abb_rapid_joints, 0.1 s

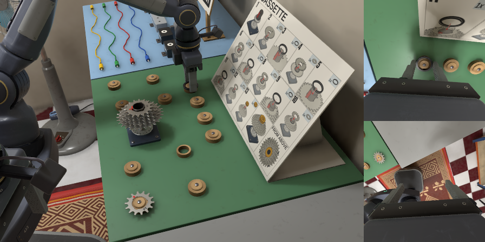R joints -2 0 2 90 -20 92 4, 373 -297 246, 0 0 -100, 0 -100 0, 110. L joints 11 34 -9 78 -16 63 9, 520 387 24, 0 0 -100, 34 -94 0, 45. Torso joints 408. Base. Camera 634 -540 665, -12 76 -64, 99 10 -7
T_ROB_R: MoveAbsJ [-2.2,0.0,2.0,89.5,-20.0,91.9,3.7], vmax, fine, tool0;
T_ROB_R: g_MoveTo 110.0;
T_ROB_L: MoveAbsJ [11.0,34.2,-8.9,77.9,-16.1,62.5,8.8], vmax, fine, tool0;
T_ROB_L: g_MoveTo 44.7;
Set_torso [407.8];
Set_base [0.0,0.0,0.0];

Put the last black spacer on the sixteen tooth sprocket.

T_ROB_L: MoveAbsJ [10.5,33.5,-8.9,77.8,-16.1,63.5,8.9], vmax, fine, tool0;
T_ROB_L: g_MoveTo 35.0;
Set_base [-0.1,-0.1,0.0];
